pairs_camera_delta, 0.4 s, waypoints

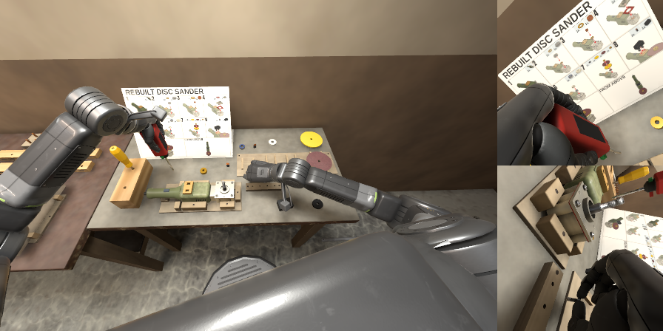R 26 45 704, -5 9 99, -99 -9 -4, 0, tips 18 35 106, 19 54 108, 7 43 69, -10 41 61, -21 40 55. L -287 -74 558, 0 59 81, 11 80 -59, 36, tips 15 -21 124, 21 -72 126, 4 -71 125, -12 -70 121, -28 -67 109. Base. Head -17 53. Camera 640, 0 -59 -81

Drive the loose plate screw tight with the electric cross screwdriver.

R: position x=+0 y=+2 z=+16 rotation rx=+3.9 ry=-2.9 rz=-3.2 thumb thumb_x=+0 thumb_y=+2 thumb_z=-1 index index_x=+0 index_y=-2 index_z=-1 middle middle_x=+0 middle_y=+0 middle_z=+0 ring ring_x=+0 ring_y=+0 ring_z=+0 little little_x=+1 little_y=+0 little_z=+1 | L: position x=+0 y=-1 z=-1 grip=-15 thumb thumb_x=+2 thumb_y=-37 thumb_z=-14 index index_x=-1 index_y=+20 index_z=-6 middle middle_x=+1 middle_y=+9 middle_z=-3 ring ring_x=+1 ring_y=+7 ring_z=-2 | base forward=+0 left=+0 turn_left=+0.0
